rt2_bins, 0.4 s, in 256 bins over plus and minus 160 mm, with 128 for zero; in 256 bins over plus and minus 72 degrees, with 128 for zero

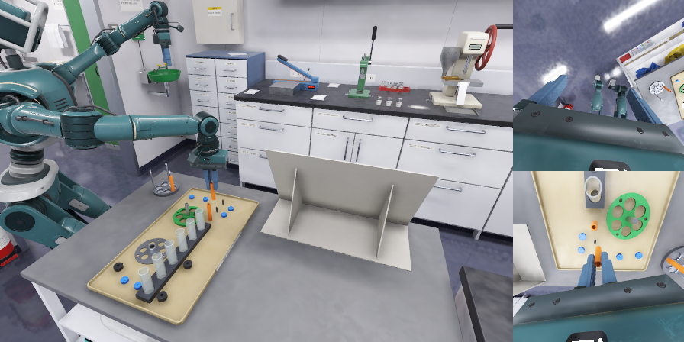R 543 -429 108, 0 0 -100, -87 50 0, 11. L 531 233 405, 0 0 -100, 0 -100 0, 110. Base. Camera 388 -1202 592, 33 81 -49, 92 -38 -2

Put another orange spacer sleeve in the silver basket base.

0 87 177 160 128 128 117 237 128 128 128 128 128 128 0 128 128 128
